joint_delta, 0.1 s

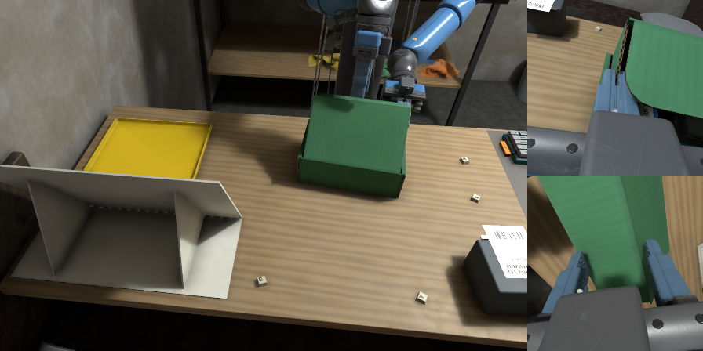R joints -33 9 111 -12 -103 -55, 484 -10 187, 35 -1 -94, 93 -12 35, 61. L joints -32 -16 92 -96 -34 106, 496 98 115, 99 3 -15, 4 -100 5, 2. Torso joints 758. Base. Camera 1292 -43 683, -69 -16 -70, -22 97 0

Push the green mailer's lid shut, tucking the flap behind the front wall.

R517526448530488438500 L498501498498495503498 B500500500
